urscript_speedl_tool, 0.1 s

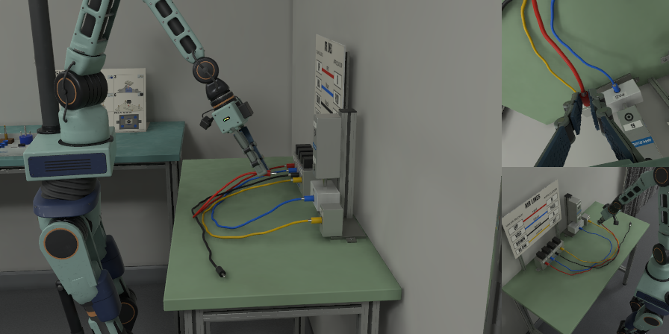R 20 440 1451, 48 87 -12, 22 1 98, 14. Base. Camera 1469, 0 29 96, 100 1 0

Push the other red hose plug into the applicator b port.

speedl(in_tool([-0.083, 0.167, 0.061, -0.34, -0.02, -0.49]), a=5)
rq_move(255)
set_base([0.000, 0.000, 0.00])
